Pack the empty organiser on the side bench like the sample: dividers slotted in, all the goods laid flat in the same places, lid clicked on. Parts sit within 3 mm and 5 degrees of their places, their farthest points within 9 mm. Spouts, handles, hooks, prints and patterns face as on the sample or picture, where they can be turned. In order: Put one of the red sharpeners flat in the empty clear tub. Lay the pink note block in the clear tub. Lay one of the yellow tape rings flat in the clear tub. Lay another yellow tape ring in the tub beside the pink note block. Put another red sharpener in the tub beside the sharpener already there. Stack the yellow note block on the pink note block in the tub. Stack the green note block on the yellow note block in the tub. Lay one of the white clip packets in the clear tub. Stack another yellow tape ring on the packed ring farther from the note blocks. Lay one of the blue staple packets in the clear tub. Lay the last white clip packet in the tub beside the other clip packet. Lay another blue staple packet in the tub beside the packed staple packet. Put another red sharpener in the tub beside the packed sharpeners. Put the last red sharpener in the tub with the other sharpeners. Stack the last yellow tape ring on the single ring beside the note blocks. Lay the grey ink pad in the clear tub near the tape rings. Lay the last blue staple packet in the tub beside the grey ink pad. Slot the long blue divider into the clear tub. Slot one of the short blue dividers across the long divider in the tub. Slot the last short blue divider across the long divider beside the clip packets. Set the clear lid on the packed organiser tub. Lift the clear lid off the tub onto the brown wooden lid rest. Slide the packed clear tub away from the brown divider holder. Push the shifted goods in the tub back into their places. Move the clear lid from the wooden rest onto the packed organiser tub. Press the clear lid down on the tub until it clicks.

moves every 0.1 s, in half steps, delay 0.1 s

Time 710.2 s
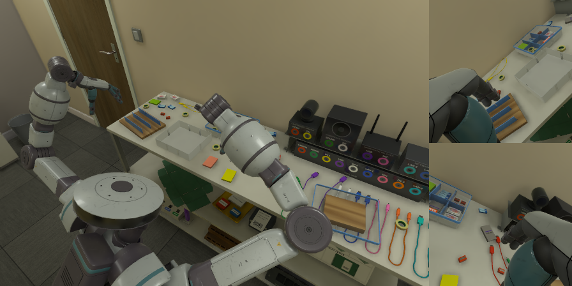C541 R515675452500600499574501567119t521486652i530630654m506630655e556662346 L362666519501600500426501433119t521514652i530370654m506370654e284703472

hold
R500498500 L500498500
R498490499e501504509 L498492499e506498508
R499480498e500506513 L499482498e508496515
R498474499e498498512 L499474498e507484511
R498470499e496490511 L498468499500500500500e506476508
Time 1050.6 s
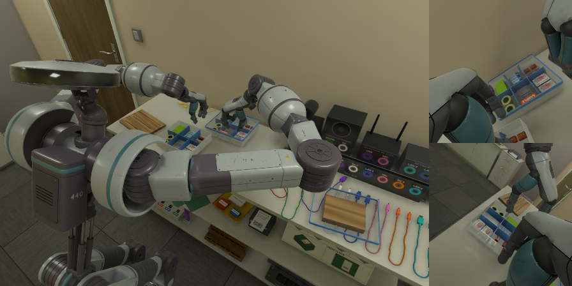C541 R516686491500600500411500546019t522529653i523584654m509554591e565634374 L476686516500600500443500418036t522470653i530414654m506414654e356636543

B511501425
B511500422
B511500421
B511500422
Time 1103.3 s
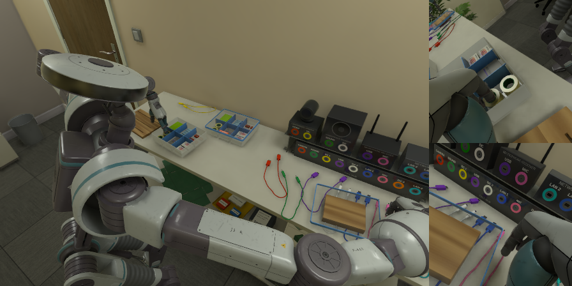C541 R652720385485599507537499593045t522513653i521603655m509555593e551651315 L409728558489599511430484570083t521513652i521372653m509446593e310619533

L498500501
hold
hold
hold
hold
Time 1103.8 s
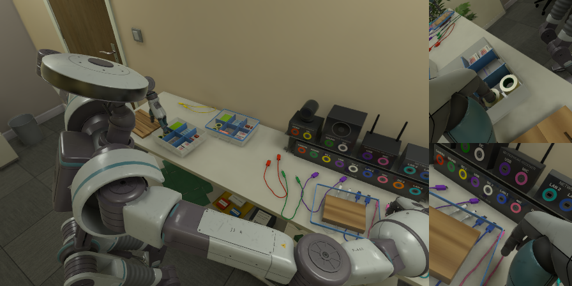C541 R652720385485599507537499593045t522513653i521603655m509555593e551651315 L409728558489599511430484570083t521513652i521372653m509446593e310619533

hold
L501498498
L501494498
L501490498
L502484501
L502480501
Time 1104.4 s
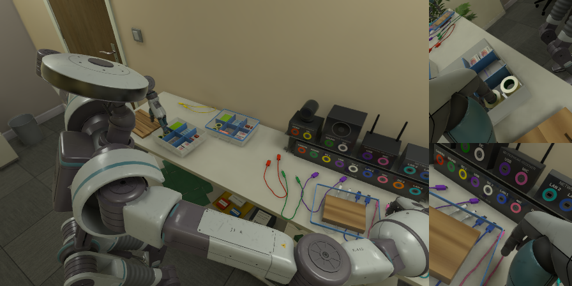C541 R652720385485599507537499593045t522513653i521603655m509555593e551651315 L409727558489599511431484570083t521513652i521372653m509446593e309618533

L501476498
L495476494499498502500
L490482486
L484490478500500500500e481494480
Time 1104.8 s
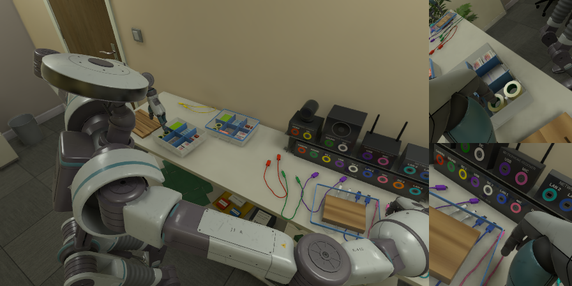C541 R652720385485599507537499593045t522513653i521603655m509555593e551651315 L408722557489599511430484570083t521513652i521372653m509446593e308617531

L478496470e475494473
L476500468
L479500473
L482502476
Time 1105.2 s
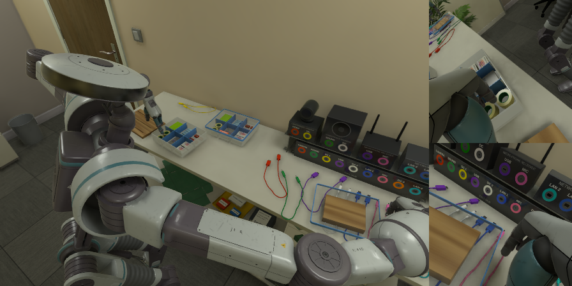C541 R652720385486599507537499593045t522513653i521603655m509555593e551651315 L404721551489599512430484570083t521513652i521372653m509446593e304615526

L488502484
L494500492
L497500497
hold
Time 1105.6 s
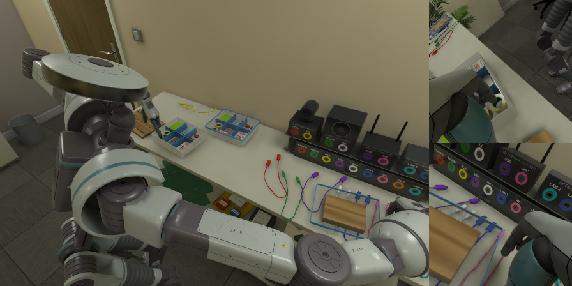C541 R652720385485599507537499593045t522513653i521603655m509555593e551651315 L402721548489599512430484570083t521513652i521372653m509446593e301613524

hold
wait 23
L500502500
L500504500
L500506500
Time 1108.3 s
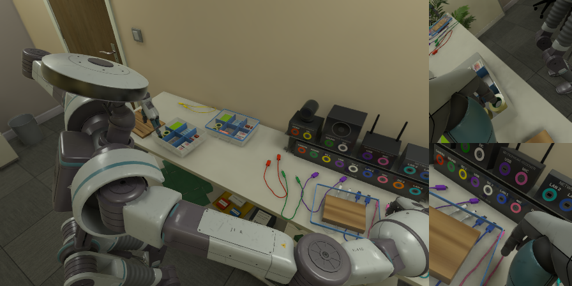C541 R652720385485599507537499593045t522513653i521603655m509555593e551651315 L401721548489599511430484570083t521513652i521372653m509446593e301613523

L500508500
L500510500
L500510500
L500510500
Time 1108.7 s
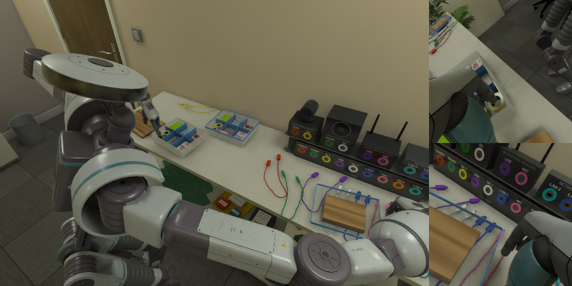C541 R652720385485599507537499593045t522513653i521603655m509555593e551651315 L402723548489599511430484570083t521513652i521372653m509446593e302614524

L500510500
L500510500
L502510501
L502510501
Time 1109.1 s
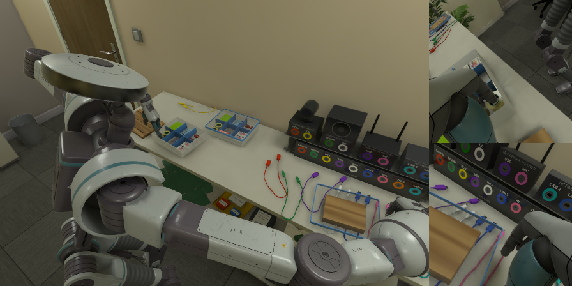C541 R652720385485599507537499593045t522513653i521603655m509555593e551651315 L402725548489599511430484570083t521513652i521372653m509446593e303614525

L500510500
L500510500
L500510500
L500508500
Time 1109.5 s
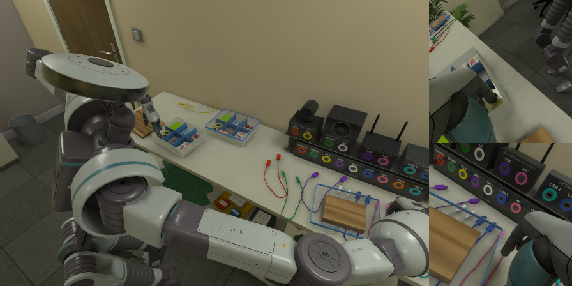C541 R652720385485599507537499593045t522513653i521603655m509555593e551651315 L402728548489599511430484570083t521513652i521372653m509446593e303614526

L501506498
hold
hold
L500500500
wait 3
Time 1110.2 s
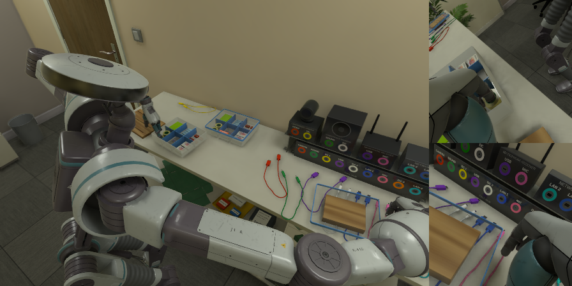C541 R652720385485599507537499593045t522513653i521603655m509555593e551651315 L402729547489599511430484570083t521513652i521372653m509446593e304615527

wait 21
L499500502
hold
L501500504
L501500504
L500500506
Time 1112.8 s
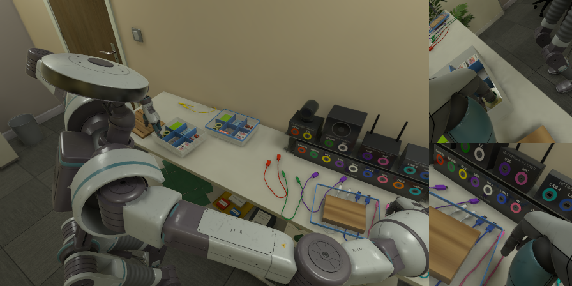C541 R652720385485599507537499593045t522513653i521603655m509555593e551651315 L402729548489599511430484570083t521513652i521372653m509446593e304615527

hold
L499500504
hold
L499500502
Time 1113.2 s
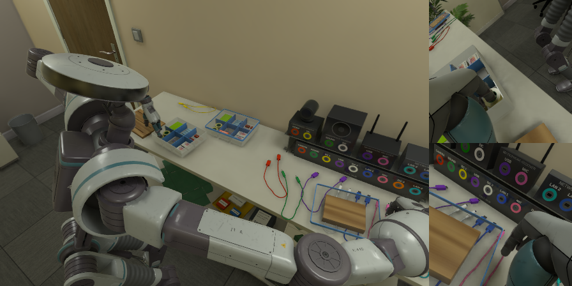C541 R652720385485599507537499593045t522513653i521603655m509555593e551651315 L402729549489599511430484570083t521513652i521372653m509446593e304615527

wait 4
L501498498
L502494499
L502490499
L502484499
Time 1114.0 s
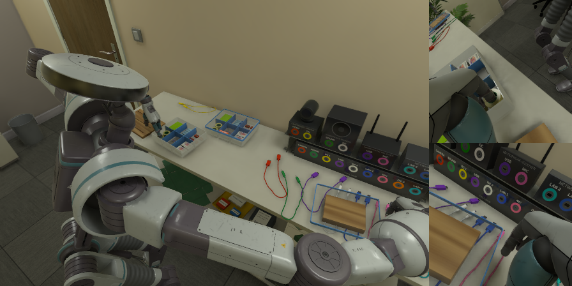C541 R652720385485599507537499593045t522513653i521603655m509555593e551651315 L402728549489599511430484570083t521513652i521372653m509446593e304615527

L501480498
L502474501
L503470503
L509474511e498506499
